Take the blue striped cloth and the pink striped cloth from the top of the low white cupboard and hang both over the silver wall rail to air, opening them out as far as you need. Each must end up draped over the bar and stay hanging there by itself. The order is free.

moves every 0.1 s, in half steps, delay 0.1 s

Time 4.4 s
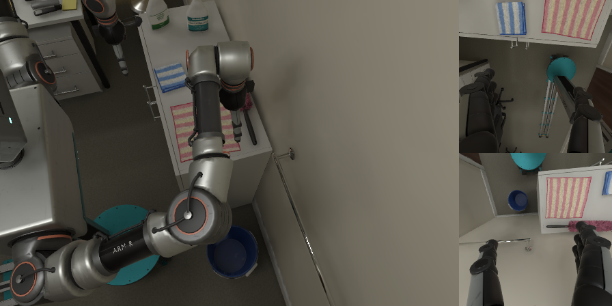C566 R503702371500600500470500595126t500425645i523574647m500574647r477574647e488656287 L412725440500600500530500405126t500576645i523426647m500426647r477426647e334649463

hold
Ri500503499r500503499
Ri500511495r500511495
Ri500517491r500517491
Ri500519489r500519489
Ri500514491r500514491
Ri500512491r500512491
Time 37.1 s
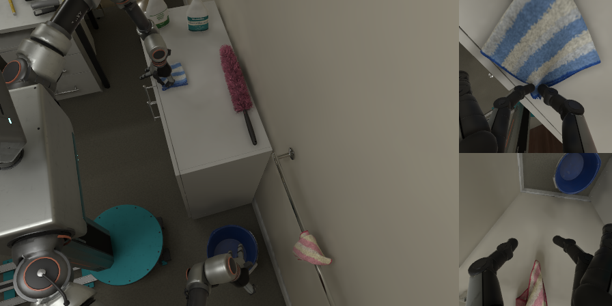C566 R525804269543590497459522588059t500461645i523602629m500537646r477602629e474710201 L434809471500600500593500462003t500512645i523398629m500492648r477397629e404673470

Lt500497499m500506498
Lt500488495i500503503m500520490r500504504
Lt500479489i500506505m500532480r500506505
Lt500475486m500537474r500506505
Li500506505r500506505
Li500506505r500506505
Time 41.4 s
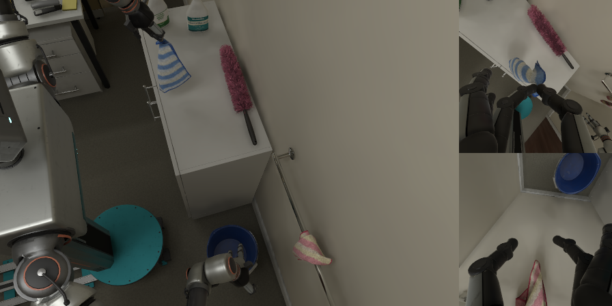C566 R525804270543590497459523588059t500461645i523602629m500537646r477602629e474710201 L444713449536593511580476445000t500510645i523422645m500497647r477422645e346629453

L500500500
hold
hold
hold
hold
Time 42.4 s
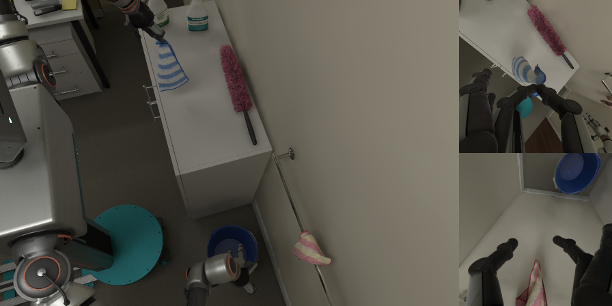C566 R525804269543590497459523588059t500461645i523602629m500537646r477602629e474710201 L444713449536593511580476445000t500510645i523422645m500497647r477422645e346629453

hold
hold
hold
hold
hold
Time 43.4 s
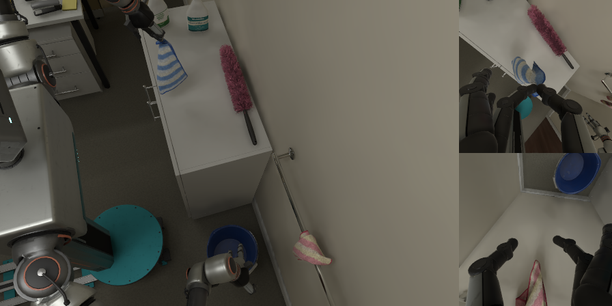C566 R525804270543590497459523588059t500461645i523602629m500537646r477602629e474710201 L444713449536593511580476445000t500510645i523422645m500497647r477422645e346629453

hold
hold
hold
hold
hold
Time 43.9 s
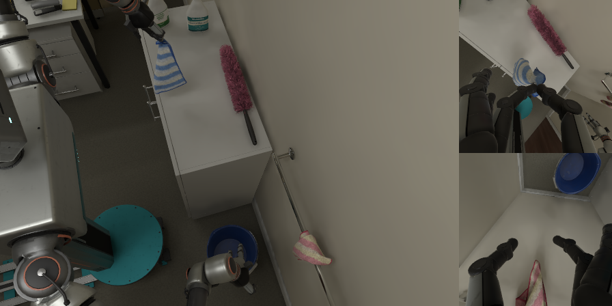C566 R525804270543590497459523588059t500461645i523602629m500537646r477602629e474710201 L444713449536593511580476445000t500510645i523422645m500497647r477422645e346629453

hold
hold
hold
hold
hold
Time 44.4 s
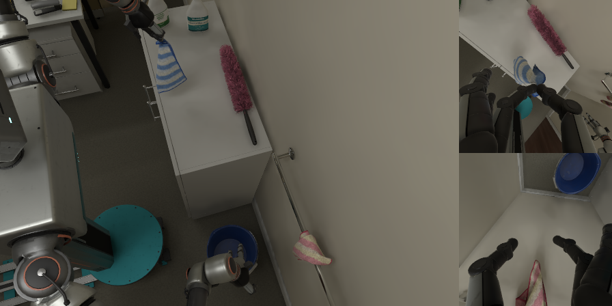C566 R525804270543590497459523588059t500461645i523602629m500537646r477602629e474710201 L444713449536593511580476445000t500510645i523422645m500497647r477422645e346629453

hold
hold
hold
hold
hold
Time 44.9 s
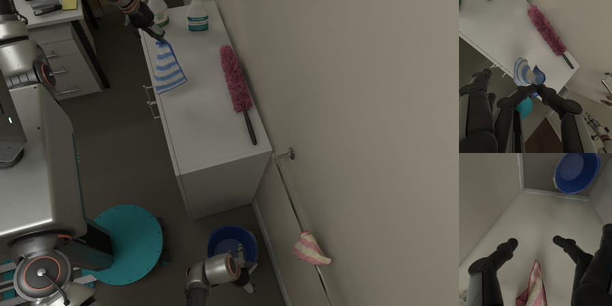C566 R525804270543590497459523588059t500461645i523602629m500537646r477602629e474710201 L444713449536593511580476445000t500510645i523422645m500497647r477422645e346629453

hold
hold
hold
hold
hold
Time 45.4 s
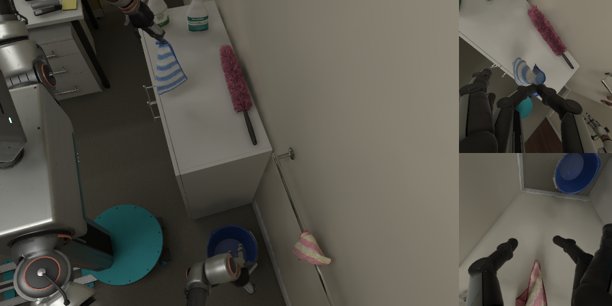C566 R525804270543590497459523588059t500461645i523602629m500537646r477602629e474710201 L444713449536593511580476445000t500510645i523422645m500497647r477422645e346629453

hold
hold
hold
hold
hold
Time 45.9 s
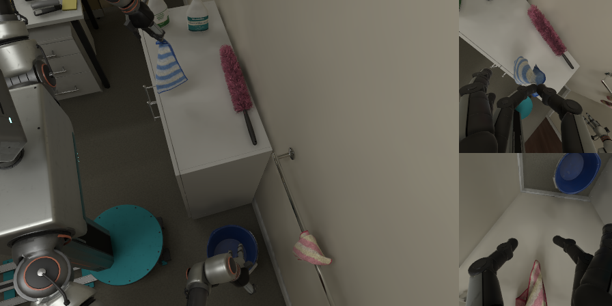C566 R525804270543590497459523588059t500461645i523602629m500537646r477602629e474710201 L444713449536593511580476445000t500510645i523422645m500497647r477422645e346629453

hold
hold
hold
hold
hold
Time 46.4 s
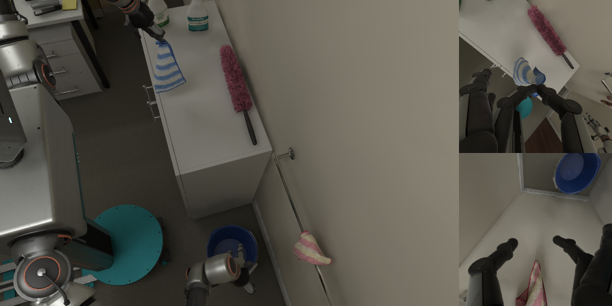C566 R525804270543590497459523588059t500461645i523602629m500537646r477602629e474710201 L444713449536593511580476445000t500510645i523422645m500497647r477422645e346629453

hold
hold
hold
hold
hold
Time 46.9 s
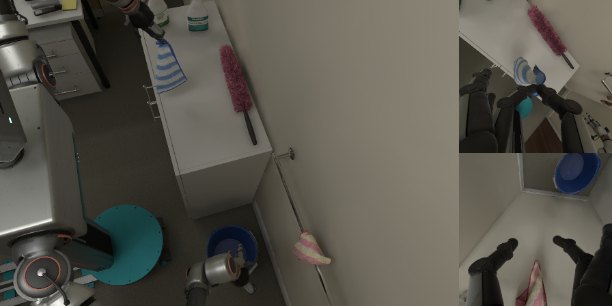C566 R525804270543590497459523588059t500461645i523602629m500537646r477602629e474710201 L444713449536593511580476445000t500510645i523422645m500497647r477422645e346629453

hold
hold
hold
hold
hold
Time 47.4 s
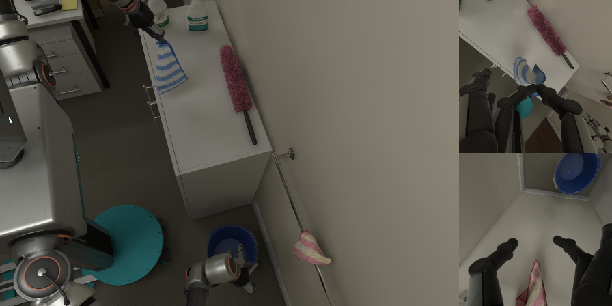C566 R525804270543590497459523588059t500461645i523602629m500537646r477602629e474710201 L444713449536593511580476445000t500510645i523422645m500497647r477422645e346629453

hold
hold
hold
hold
hold
hold
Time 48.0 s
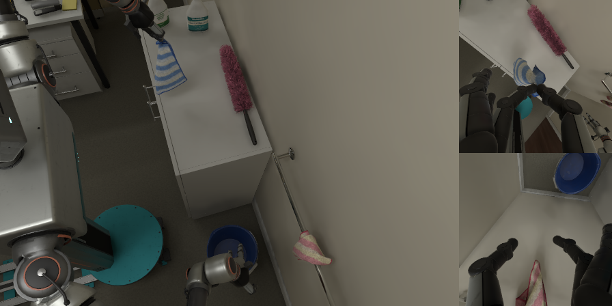C566 R525804270543590497459523588059t500461645i523602629m500537646r477602629e474710201 L444713449536593511580476445000t500510645i523422645m500497647r477422645e346629453

hold
hold
hold
hold
hold
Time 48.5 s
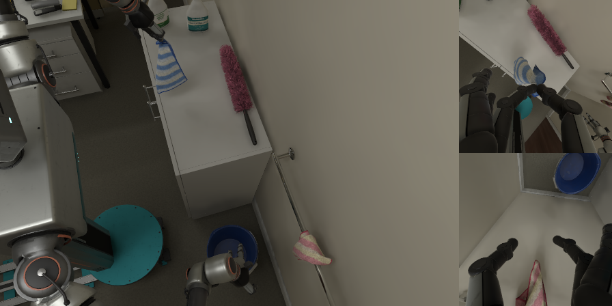C566 R525804269543590497459523588059t500461645i523602629m500537646r477602629e474710201 L444713449536593511580476445000t500510645i523422645m500497647r477422645e346629453

hold
hold
hold
hold
hold
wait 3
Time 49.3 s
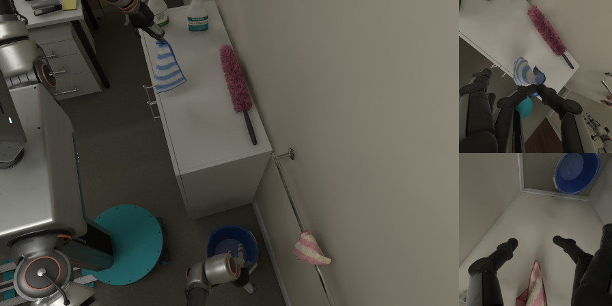C566 R525804270543590497459523588059t500461645i523602629m500537646r477602629e474710201 L444713449536593511580476445000t500510645i523422645m500497647r477422645e346629453

hold
hold
hold
hold
hold
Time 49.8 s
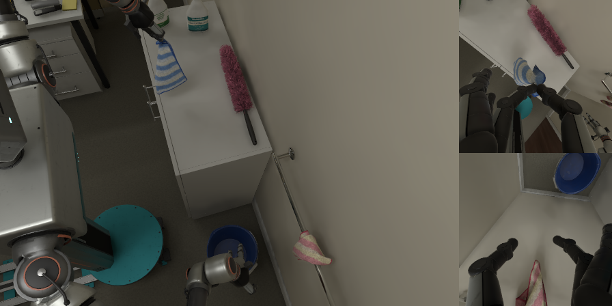C566 R525804270543590497459523588059t500461645i523602629m500537646r477602629e474710201 L444713449536593511580476445000t500510645i523422645m500497647r477422645e346629453

hold
hold
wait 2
L507506524497498503500
L514514550496498507500
L518522569495498511500
